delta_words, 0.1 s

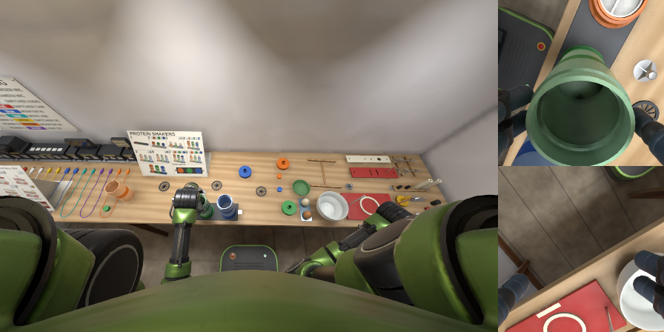R 519 755 93, 0 100 0, -88 0 48, 88, tips 0 -53 145, 12 52 147, -12 52 147. L -243 790 260, 0 100 0, -33 0 94, 76, tips 0 47 145, 12 -47 146, -12 -47 147. Base. Camera 968, 0 86 51, 100 0 0

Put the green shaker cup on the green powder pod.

R right 0 open 1t500500500i500501500m500500500 L left 1 ccw 32 open 11t500507500i500496500m500497500 B500500500
